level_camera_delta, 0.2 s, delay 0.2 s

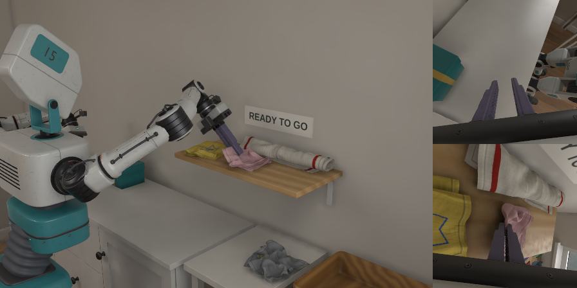R 70 468 1469, 59 77 -24, 57 -60 -56, 4. L -569 632 1861, 41 85 -33, -22 -26 -94, 30. Base. Camera 839, 0 29 96, 100 1 0

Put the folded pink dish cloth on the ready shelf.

R497497501500500500518 L500500500 B500500500
